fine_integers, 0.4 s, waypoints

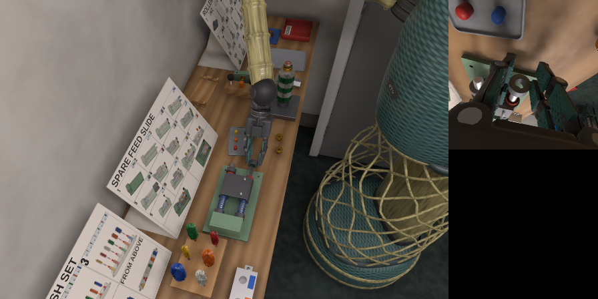R 566 -29 46, 17 46 -87, -93 36 0, 32. Base. Camera 694 617 1021, -2 -58 -82, -99 11 -5
56645,-2929,4623,-15261,22213,3987,3195,0,0,0

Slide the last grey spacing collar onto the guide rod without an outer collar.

56714,-2652,4617,-15256,22196,3941,0,4,2,3
